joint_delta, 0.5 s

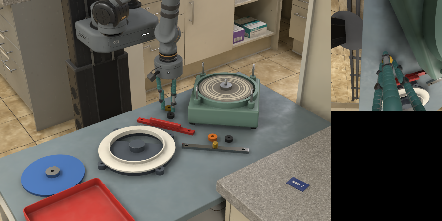R joints 22 -53 42 145 2 -8 -113, 397 56 20, -1 0 -100, 56 83 -1, 33. Torso joints 805. Base. Camera 1741 -803 993, -72 45 -53, 55 84 -3

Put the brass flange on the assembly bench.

R502497516496504485504513 B500500500
